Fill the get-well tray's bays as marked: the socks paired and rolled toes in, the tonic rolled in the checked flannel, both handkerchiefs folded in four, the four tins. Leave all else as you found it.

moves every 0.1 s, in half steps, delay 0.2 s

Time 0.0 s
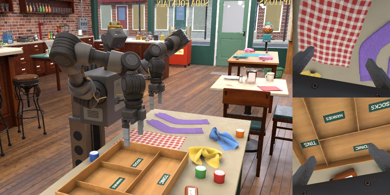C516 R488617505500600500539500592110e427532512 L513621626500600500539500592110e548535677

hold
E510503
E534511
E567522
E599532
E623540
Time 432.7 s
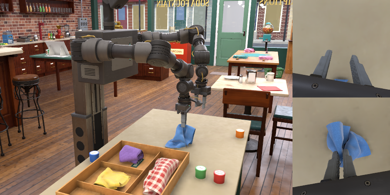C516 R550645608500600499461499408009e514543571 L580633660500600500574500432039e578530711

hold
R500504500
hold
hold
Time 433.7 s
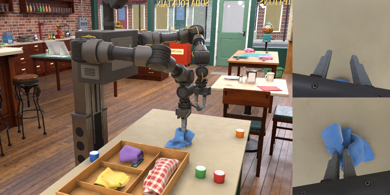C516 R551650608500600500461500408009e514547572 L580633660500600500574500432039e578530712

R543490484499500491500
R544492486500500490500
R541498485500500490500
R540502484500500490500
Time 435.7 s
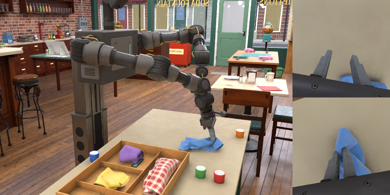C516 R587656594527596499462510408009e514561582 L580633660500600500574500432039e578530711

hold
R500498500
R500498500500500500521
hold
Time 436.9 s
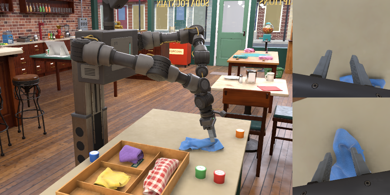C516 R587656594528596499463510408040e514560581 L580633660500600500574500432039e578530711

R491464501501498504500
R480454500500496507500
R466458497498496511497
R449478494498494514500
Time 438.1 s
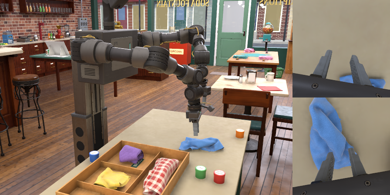C516 R562648591509600500470502405031e511548564 L580633660500600500574500432039e578530711

R450538502500496510497
R454542504500498507500
R461540504499498506500
R471530504
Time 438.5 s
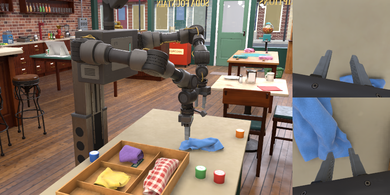C516 R550655592502600500472500404028e509553559 L580633660500600500574500432039e578530712

R482520503500500503500
R494508502501500502500
R498502501
hold
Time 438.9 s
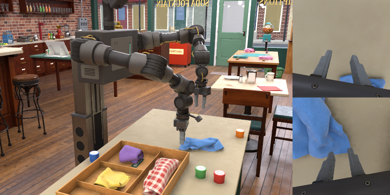C516 R546660592500600500473500404028e509556559 L580633660500600500574500432039e578530711

hold
R500506500
R500512500500502500500
R498520501
R498524501500502500500
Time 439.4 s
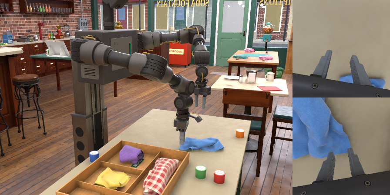C516 R546660592500600500473500404028e508557559 L580633660500600500574500432039e578530711

R498528501500504500500
R497526500
R497522500500502500500
R499514498
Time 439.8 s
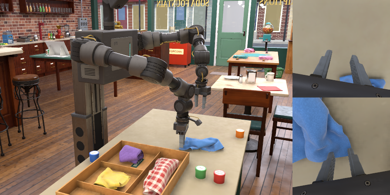C516 R546665592500600500471500404028e508560560 L580633660500600500574500432039e578530711

R500508500
hold
hold
hold
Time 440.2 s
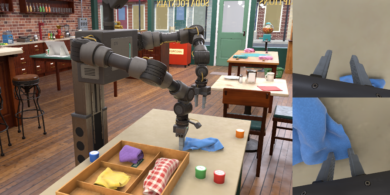C516 R546668592500600500470500405028e508562561 L580633660500600500574500432039e578530711

R497504500500502500490
R497504500500502500490
R500504500500500500494
R500504500500500500503
R500504500500500500493
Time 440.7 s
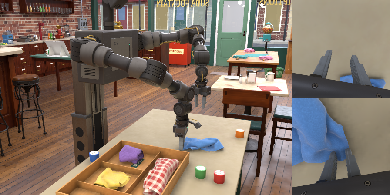C516 R546668592500600500469500405019e508563561 L580633660500600500574500432039e578530711

hold
hold
hold
hold
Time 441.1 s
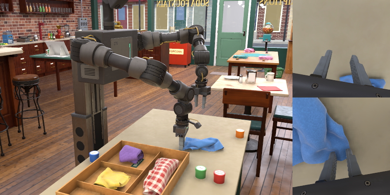C516 R546668593500600500469500405013e508563561 L580633660500600500574500432039e578530711

R499502498
R499504498500500500495
hold
R497502500500500500503
hold
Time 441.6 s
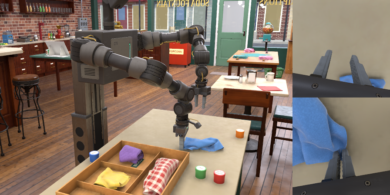C516 R546668592500600500469500405006e508563561 L580633660500600500574500432039e578530711

R500504500500500500495
R500504500
hold
hold
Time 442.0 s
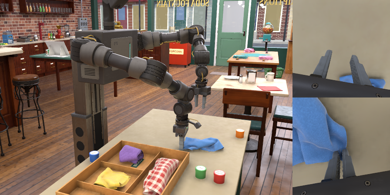C516 R546668592500600500469500405004e508563561 L580633660500600500574500432039e578530711

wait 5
R499502498
hold
hold
R499484498500492500500 L499496498498498501500
R500464497500484500500 L497494495496496505497
R503440498500476500500 L493490493495492506500
R503426498498470501500 L490490490490488507500
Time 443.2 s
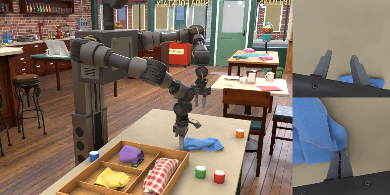C516 R546667592500600500471500404002e508562560 L580633660500600499574500433039e578530712

R503416498500466503500 L488488487489486508500
R503416498501466502500 L488486487489486508500
R504418495501468502500 L487486485489486508500
R504420492500468500500 L486486480487484509496
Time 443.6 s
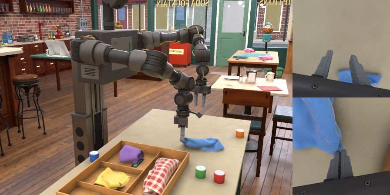C516 R546653592500600499491499400002e509550558 L578631658495600493579500438036e578530715

R506420491500466500500 L486484478484482509500
R506418491500464500500 L486482478484482509500
R507420490501464502500e492430499 L485482476484480509500
R507420490501464502500 L483484473483478510500
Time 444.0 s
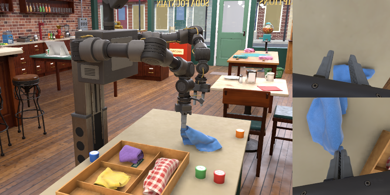C516 R547636590500600500514500401002e508536555 L576628654490598483585500448032e578531720

R507420490500464500500 L483484470480478510500e497508530
R507418490500462500500 L482482468479478508497
R507418490500464500500 L483482466480478507500
R506418488500464500500 L480484465480480507500
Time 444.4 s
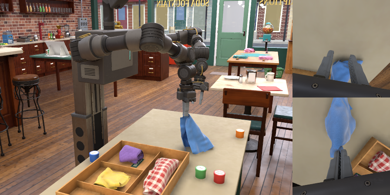C516 R549617588500600500542500409002e505519555 L572624648487594468593500463032e577533728

R506418488500466500500 L482484464482480506500
R507420490500466500500 L482484461481480504500
R509420491499466498500 L481484457481482504500
R507418493498466497500 L480484455480482502500
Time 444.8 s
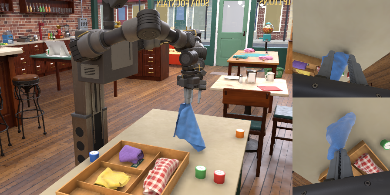C516 R550602586500600500562500421002e502509555 L569621642489589456597500475029e577536730

R506420491498468497500 L479484454480482502500
R506420491498468494500 L477486450480480502500
R506420491498466494500 L477486447480480502500e503524488
R507420490498466494500 L477486447478482501500e504520485
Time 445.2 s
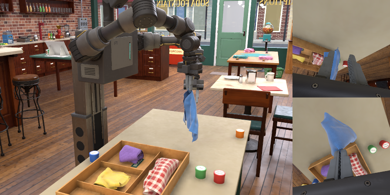C516 R552586584502600499579497438002e497497557 L565618633494581442599500489029e576541731

R507436493498474494500 L481488457483486500500e503520483
R505456497499482496500 L485492469487490499500e502516486
R502478499499490498500 L493496483e501510492
L498498494497498500500e500508500
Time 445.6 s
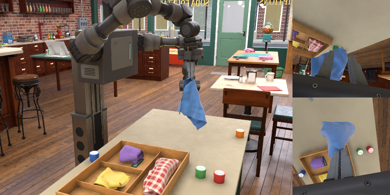C516 R553569583508600499591492459002e491487559 L560615622501572431600500502029e577546727

Le501504504
hold
hold
hold
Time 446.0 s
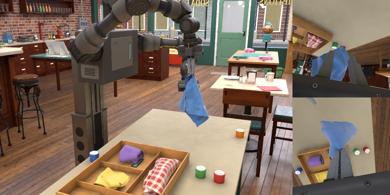C516 R554567582508600499592492461002e490486560 L559614621503571429600500504029e577547727

hold
hold
hold
hold
